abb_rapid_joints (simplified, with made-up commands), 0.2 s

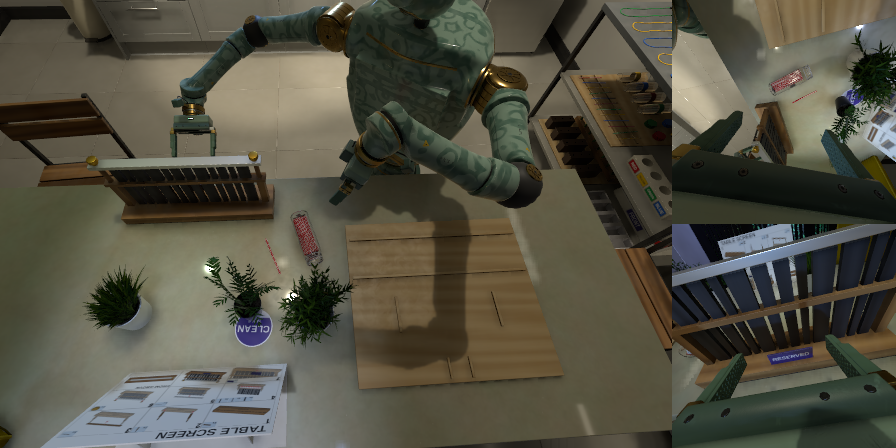R joints 9 72 -15 75 163 -50 101, 523 -501 151, 75 54 -39, 59 -81 1, 110. L joints 104 28 -70 98 135 -109 -152, 485 41 375, 7 -36 -93, 98 18 1, 110. Torso joints 300. Base. Camera 893 262 1013, -41 -24 -88, -54 84 2
T_ROB_R: MoveAbsJ [9.3,72.3,-14.8,75.4,163.5,-50.1,100.9], v10, fine, tool0;
T_ROB_R: g_MoveTo 109.9;
T_ROB_L: MoveAbsJ [103.5,27.8,-70.4,98.2,134.9,-108.7,-152.0], v10, fine, tool0;
T_ROB_L: g_MoveTo 109.9;
Set_torso [300.0];
Set_base [0.0,0.0,0.0];

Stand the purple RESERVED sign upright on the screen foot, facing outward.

T_ROB_R: MoveAbsJ [0.1,63.4,5.3,73.6,164.9,-60.8,101.3], v500, fine, tool0;
T_ROB_R: g_MoveTo 110.0;
T_ROB_L: MoveAbsJ [103.6,27.8,-70.4,98.1,134.9,-108.7,-152.0], v10, fine, tool0;
Set_base [-0.1,0.1,0.0];
